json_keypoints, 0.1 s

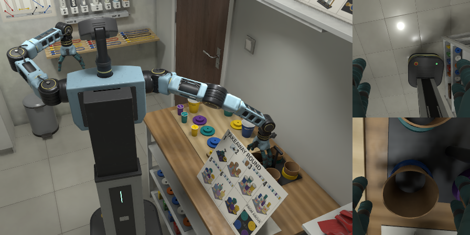R -145 -711 64, 0 0 -100, -95 -31 0, 112, tips 19 -64 131, 19 64 131, -19 64 131, -19 -64 131. L 524 181 330, 0 0 -100, 0 -100 0, 112, tips 19 66 131, 19 -66 131, -19 -66 131, -19 66 131. Base. Camera -1175 -10 1207, 77 -20 -61, -23 -97 2
{"right": {"points": [-144.6, -710.3, 184.4, -82.2, -690.4, 64.2, -207.4, -731.1, 64.6], "thumb": [18.7, -63.9, 130.9], "index": [18.6, 64.1, 131.1], "middle": [-18.6, 63.8, 131.0], "ring": [-18.6, -64.0, 131.3]}, "left": {"points": [524.0, 180.5, 449.6, 523.8, 114.8, 329.4, 523.8, 246.5, 329.7], "thumb": [18.6, 66.1, 131.0], "index": [18.6, -66.1, 131.0], "middle": [-18.6, -66.1, 131.0], "ring": [-18.6, 66.1, 131.0]}, "base": [0.0, 0.0, 0.000]}

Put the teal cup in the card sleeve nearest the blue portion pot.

{"right": {"points": [-143.8, -709.8, 235.2, -81.3, -689.8, 115.1, -206.5, -730.5, 115.3], "thumb": [18.6, -63.4, 131.1], "index": [18.6, 64.4, 131.5], "middle": [-18.6, 64.2, 131.3], "ring": [-18.6, -64.8, 131.7]}, "left": {"points": [523.8, 180.7, 449.6, 523.7, 115.1, 329.5, 523.7, 246.8, 329.7]}}
